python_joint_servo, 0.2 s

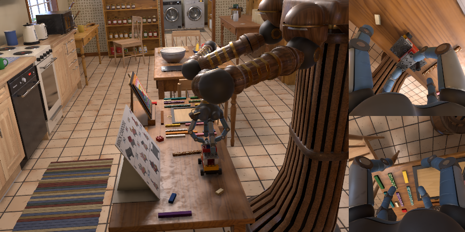R joints -8 67 96 121 -67 -97 -151, 373 -615 878, 0 1 -100, 78 62 0, 109, tips 0 -64 179, 63 0 179, 0 65 179, -65 0 179. L joints 45 88 -110 137 77 -88 -82, 428 173 902, -3 17 -99, 100 8 -2, 49, tips 0 34 162, 116 0 177, 0 -35 163, -115 0 177. Torso joints 328. Base. Camera 510 1501 1598, 5 -92 -39, -100 -3 -4
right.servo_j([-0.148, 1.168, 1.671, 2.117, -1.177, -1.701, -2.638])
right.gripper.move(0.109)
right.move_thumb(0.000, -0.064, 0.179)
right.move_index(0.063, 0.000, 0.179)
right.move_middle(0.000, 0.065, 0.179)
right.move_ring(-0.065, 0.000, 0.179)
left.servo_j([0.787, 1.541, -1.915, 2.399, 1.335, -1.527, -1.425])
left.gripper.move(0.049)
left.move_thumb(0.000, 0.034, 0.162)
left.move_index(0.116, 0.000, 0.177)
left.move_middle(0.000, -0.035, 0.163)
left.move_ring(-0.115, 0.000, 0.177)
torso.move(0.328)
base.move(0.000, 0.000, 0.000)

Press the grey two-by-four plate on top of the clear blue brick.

right.move_thumb(0.000, -0.063, 0.178)
right.move_ring(-0.064, 0.001, 0.179)
left.servo_j([0.784, 1.539, -1.919, 2.396, 1.338, -1.528, -1.426])
left.gripper.move(0.034)
left.move_thumb(0.000, 0.029, 0.161)
left.move_middle(0.000, -0.027, 0.160)
